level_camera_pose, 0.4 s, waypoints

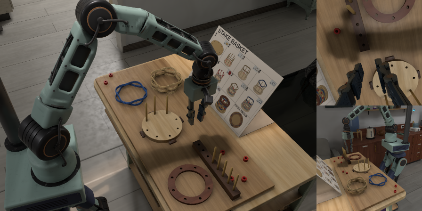R 140 865 817, -1 100 2, -89 0 -46, 28. Base. Camera 1874, 0 70 71, 100 0 0
R535716454499600502411500454028 B500500500

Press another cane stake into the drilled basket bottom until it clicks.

R550719430499600501411500454028
